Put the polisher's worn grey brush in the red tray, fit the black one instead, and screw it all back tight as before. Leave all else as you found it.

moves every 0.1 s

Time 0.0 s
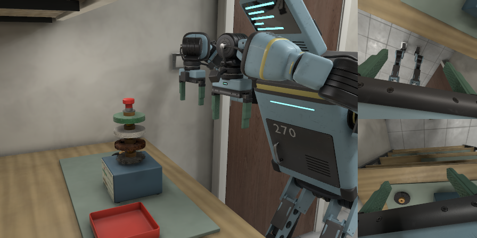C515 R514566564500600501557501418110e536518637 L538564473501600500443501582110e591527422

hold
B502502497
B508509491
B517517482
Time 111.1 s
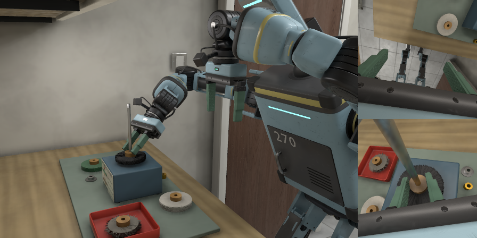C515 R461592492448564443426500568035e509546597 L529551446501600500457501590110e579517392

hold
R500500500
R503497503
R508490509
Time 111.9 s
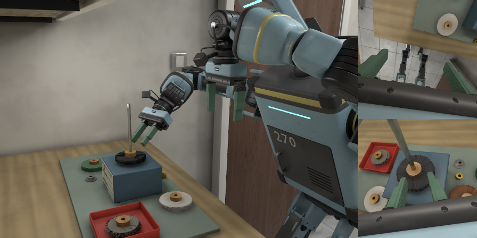C515 R467588501448564443426500568040e517548609 L529551446501600500457500590110e579517392

R514523546
R511531544
R507537538
R504542530
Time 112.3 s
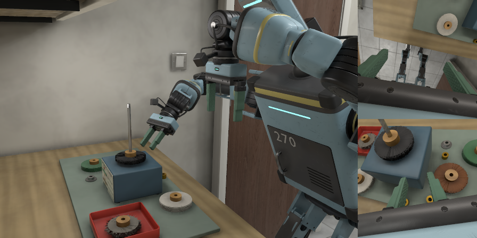C515 R473600522448564443426500568039e532556623 L529551446501600500457500590110e579517392

R503540520
R501533510
R500521503
R500509500
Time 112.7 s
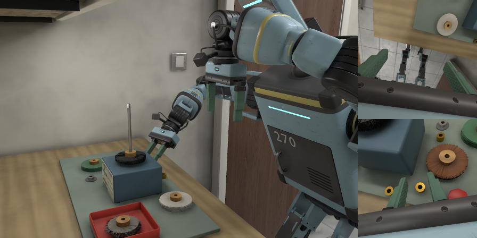C515 R474614527448564443426500567039e535559625 L528551446501600500457500590110e579517392

hold
hold
R500510500
R500520499
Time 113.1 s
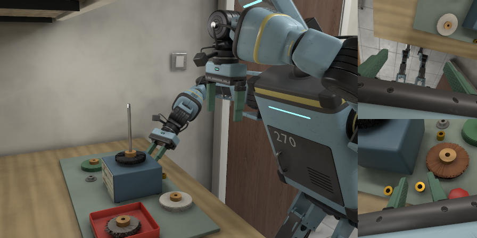C515 R474616527448564444426500568039e535559625 L529551446501600500457501590110e579517392

R500521499
R500515500
R500508500
hold
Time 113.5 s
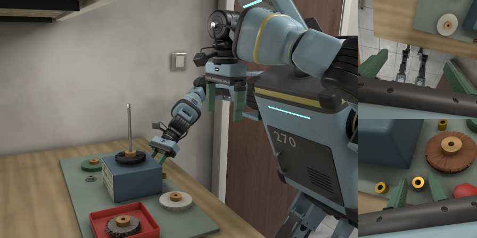C515 R474623527448564443426500568039e533560623 L528551446501600500457501590110e579517392

hold
R500500500500500500470
hold
hold
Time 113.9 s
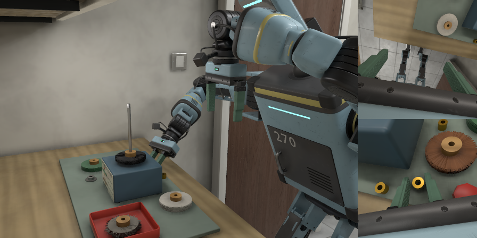C515 R474623527448564443426500568022e533560623 L529551446501600500457501590110e579517392

hold
hold
hold
R500488500
R499475499
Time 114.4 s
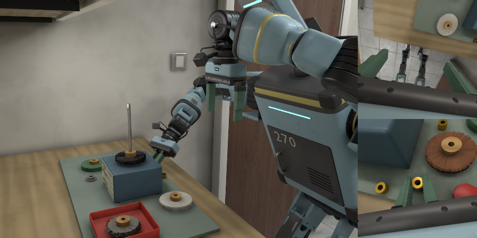C515 R474621527448564443426500568019e533560624 L528552446501600500457501590110e579517392

R499460497
R498450495
R498445492
R497444490
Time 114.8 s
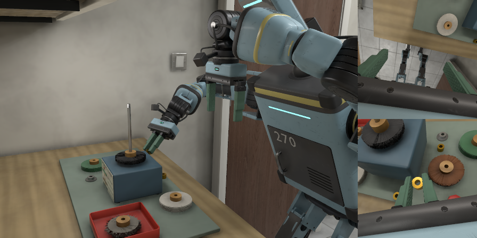C515 R473601525448564444426500568019e535557625 L529551446501600500457501590110e579517392

R496444488
R495444487e486484490 Le500501500
R494445485
R493442482
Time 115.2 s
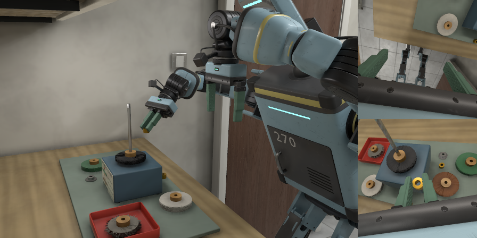C515 R471578520448564444426500567019e530552621 L528552446501600500457501590110e578517392

R493445479
R492449476
R490452472499500500500e479471473
R488456468e480468469
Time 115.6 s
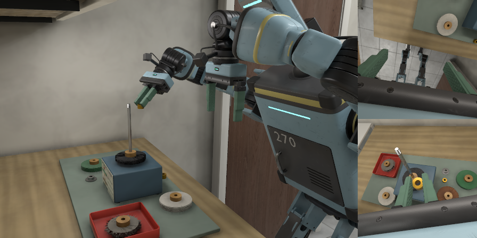C515 R467556510449565444426500567019e520540611 L529551446501600500457501590110e578517392

R486465464
R486477461
R489495469
R492507480
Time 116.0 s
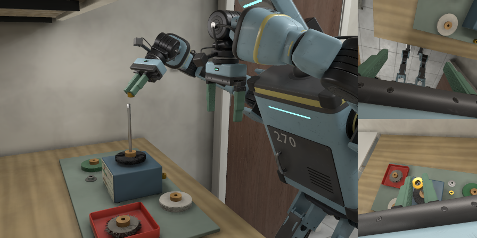C515 R462546495449565444426500567019e512530597 L528552446501600500457501590110e579517392

R496510491
R499508498
R501507500
R500506500
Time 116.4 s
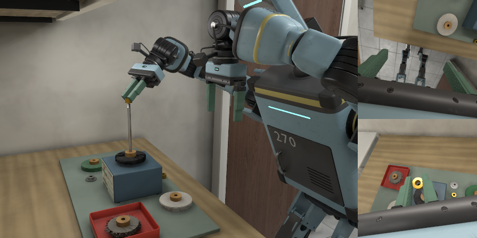C515 R461550492448564443426500567019e511531595 L529551446501600500457501590110e579517392

R500506500
R500506501
hold
hold
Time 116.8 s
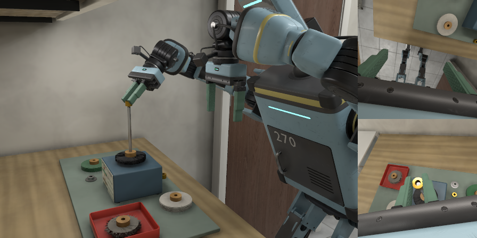C515 R461552493448564443426500567019e511532596 L528551446501600500457501590110e579517392

hold
R500510500
R500522500
R499536500e499511504
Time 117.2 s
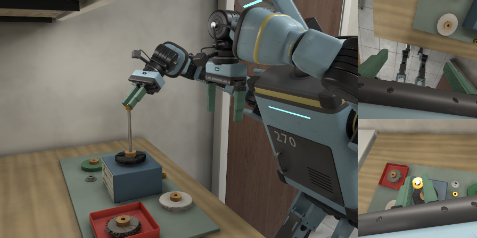C515 R461556492448564443426500567019e511534596 L529551446501600500457500590110e579517392

R500545500e498514503
R500551500e497517502
R500552500
R501546500
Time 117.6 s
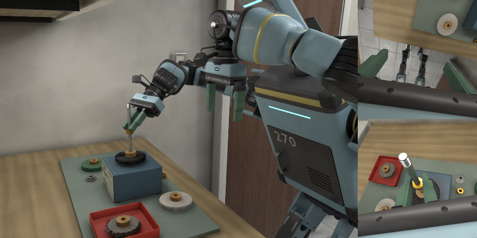C515 R461577492448564443426500567019e510541598 L529552446501600500457501590110e579517392

R501537500
R501526500
R500516500
R500507500
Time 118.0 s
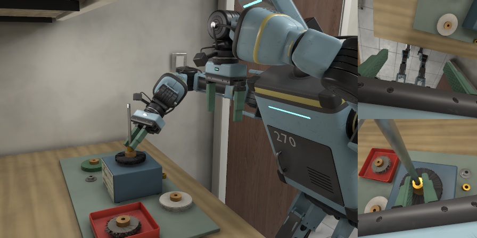C515 R461589492448564443426500567019e509547598 L529551446501600500457501590110e579517392

hold
hold
R500501500500500500519
hold
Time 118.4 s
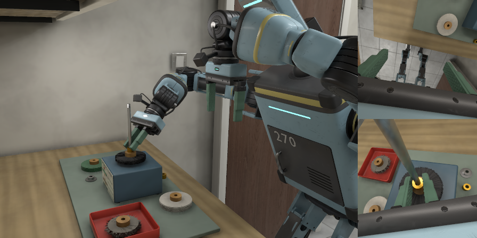C515 R461590492448564443426500567028e509547598 L529551446501600500457501590110e579517392

hold
hold
R502496503
R507490508e505494509
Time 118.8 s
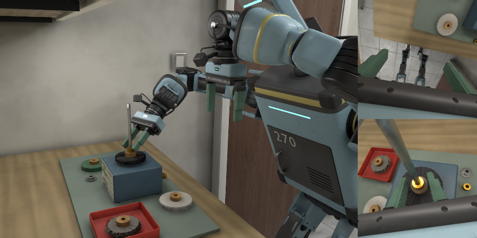C515 R461589493448564443426500567038e509547598 L528551446501600500457501590110e579517392

R510486515
R511486521500500500503
R506492530501500500507
R497500539
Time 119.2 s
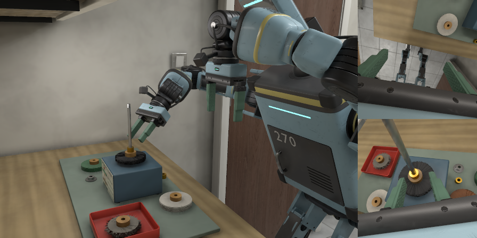C515 R465584500448564443426500567045e515546607 L529551446501600500457500590110e579517392

R488509544500500500505
R482517544
R479524540
R478531535
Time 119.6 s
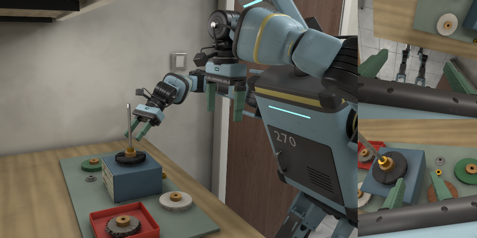C515 R459590520448564443426500567050e525552618 L529551446501600500457500590110e579517392

R479536528
R482539521
R488537514
R494529506
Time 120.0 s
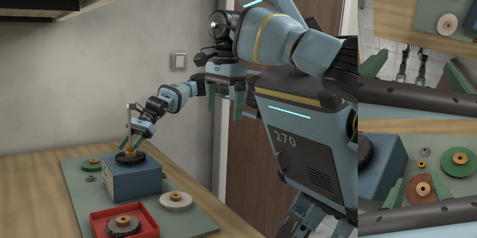C515 R451606529448564443426500567050e527556619 L528551446501600500457500590110e579517392

R498518501
hold
hold
hold
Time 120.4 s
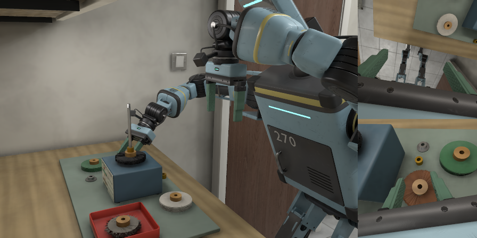C515 R451611530448564443426500568050e526557619 L529551446501600500457501590110e579517392

hold
R500510500e496498497
R500519499
R500519499
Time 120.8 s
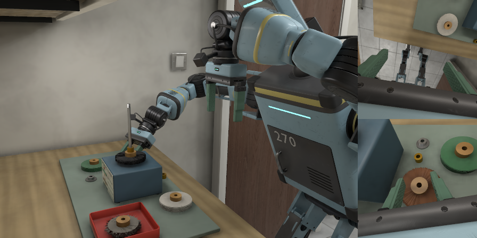C515 R450616529448564443426500568050e525557618 L529551446501600500457501590110e579517392

R501516500
R500508500
hold
hold
R500500500500500500473
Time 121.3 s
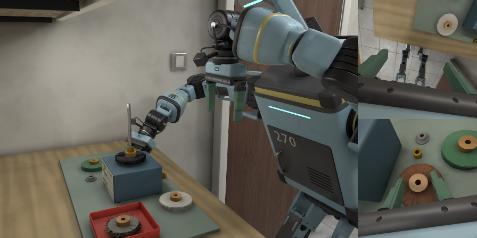C515 R451619529448564443426500568050e524557617 L529551446501600500457501590110e579517392

hold
hold
hold
hold
hold
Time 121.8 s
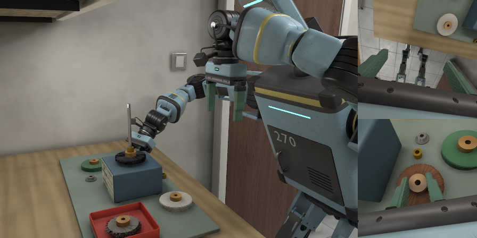C515 R451619529448564443426500568033e524558617 L529551446501600500457501590110e579517392

R500490500
R500478499
R501463498
R502455497
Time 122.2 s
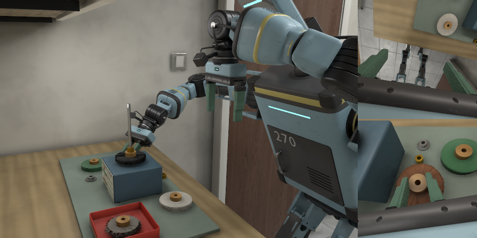C515 R451613529448564443426500568033e526556618 L528551446501600500457501590110e579517392

R502450495
R502449493
R502448491
R503448489e495485495 Le500501500
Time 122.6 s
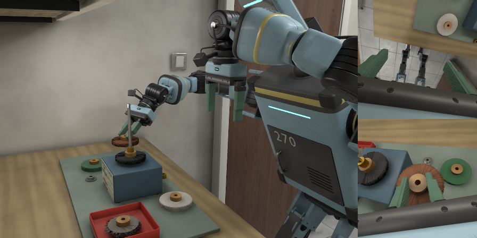C515 R452589527448564443426500568033e527553619 L528551446501600500457501590110e579517392

R503449487
R504449486
R505451484500500499500
R505452481
